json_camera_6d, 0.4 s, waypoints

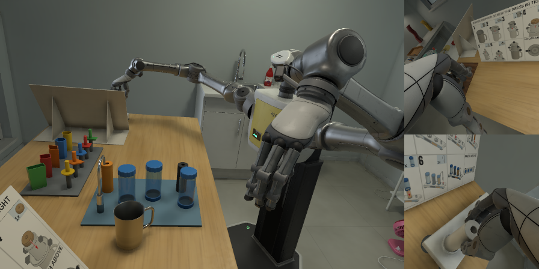R -487 -210 1576, -11 92 38, -90 8 -44, 34, tips 14 23 134, 26 73 136, 7 74 135, -11 46 60. L 120 78 455, -10 92 39, 63 -24 74, 104, tips 9 10 133, 25 -112 135, 6 -113 135, -11 -113 131. Base. Camera 601, 10 -92 -39
{"right": {"position": [-0.487, -0.210, 1.576], "rotation": [0.429, 0.385, -0.817, -0.897, 0.076, -0.435], "gripper": 0.034, "thumb": [0.014, 0.023, 0.134], "index": [0.026, 0.073, 0.136], "middle": [0.007, 0.074, 0.135], "ring": [-0.011, 0.046, 0.060]}, "left": {"position": [0.120, 0.078, 0.455], "rotation": [-0.772, -0.319, 0.549, 0.627, -0.241, 0.741], "gripper": 0.104, "thumb": [0.009, 0.010, 0.133], "index": [0.025, -0.112, 0.135], "middle": [0.006, -0.113, 0.135], "ring": [-0.011, -0.113, 0.131]}, "base": [0.000, 0.000, 0.000]}

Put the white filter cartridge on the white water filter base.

{"right": {"position": [-0.487, -0.209, 1.577], "rotation": [0.409, 0.387, -0.826, -0.907, 0.075, -0.414], "gripper": 0.041, "thumb": [0.014, 0.020, 0.134], "index": [0.026, 0.078, 0.136], "middle": [0.007, 0.079, 0.135], "ring": [-0.011, 0.047, 0.060]}, "left": {"position": [0.119, 0.078, 0.456], "rotation": [-0.772, -0.320, 0.549, 0.627, -0.241, 0.741], "gripper": 0.104, "thumb": [0.009, 0.010, 0.133], "index": [0.025, -0.112, 0.135], "middle": [0.006, -0.113, 0.135], "ring": [-0.011, -0.113, 0.131]}, "base": [0.000, -0.001, 0.001]}
